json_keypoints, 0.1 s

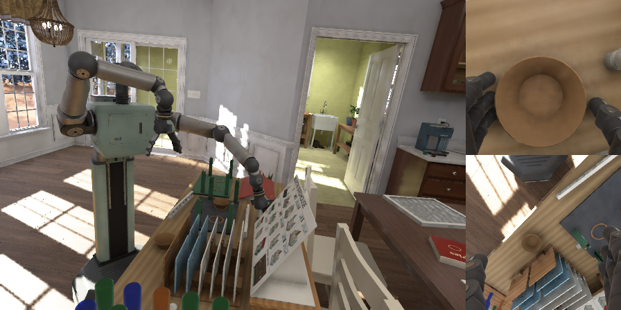R 408 52 386, 0 0 -100, 0 100 0, 126, tips 0 -75 145, 23 74 147, 0 74 147, -23 74 147. L 714 481 26, 32 13 -94, 35 -93 -1, 106, tips 0 62 145, 23 -61 147, 0 -61 146, -23 -61 146. Base. Camera 1441 -510 709, -69 67 -27, 68 73 9
{"right": {"points": [408.2, 52.4, 505.7, 407.9, -21.0, 385.9, 408.0, 125.1, 385.5], "thumb": [0.0, -75.3, 145.1], "index": [23.0, 73.6, 146.7], "middle": [0.0, 73.6, 146.7], "ring": [-23.0, 73.6, 146.7]}, "left": {"points": [676.2, 465.0, 138.9, 736.6, 422.1, 25.5, 692.0, 539.6, 27.0], "thumb": [0.0, 62.5, 145.2], "index": [23.0, -61.2, 146.8], "middle": [0.0, -60.9, 146.3], "ring": [-23.0, -60.7, 146.4]}, "base": [0.0, 0.0, 0.000]}

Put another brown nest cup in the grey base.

{"right": {"points": [408.0, 52.3, 505.6, 407.9, -21.0, 385.8, 408.1, 125.1, 385.5]}, "left": {"points": [675.7, 465.0, 139.3, 735.7, 423.3, 25.9, 692.0, 538.4, 27.3], "thumb": [0.0, 61.5, 145.2], "index": [23.0, -60.2, 146.8], "middle": [0.0, -57.9, 146.3], "ring": [-23.0, -58.7, 146.4]}, "base": [0.0, -0.2, 0.000]}
